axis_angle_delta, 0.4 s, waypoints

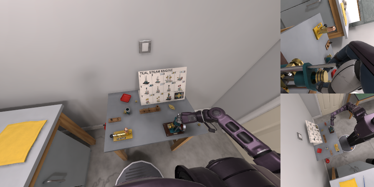R 352 -305 150, 48 16 -86, -8 99 14, 10, tips 12 24 104, 13 55 105, 5 38 53, -9 36 47, -18 35 43. Base. Camera 127 -17 710, 65 -11 -75, -17 -99 0

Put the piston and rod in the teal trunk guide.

position: -0.1 0.0 -0.2; rotation: -0.81 0.12 0.58 0.7; gripper: 0.0; thumb: -0.1 0.0 0.0; index: 0.0 -0.1 0.0; middle: 0.0 0.0 0.0; ring: 0.0 -0.1 0.0; little: 0.0 0.0 0.0
base: 0.0 0.0 0.0
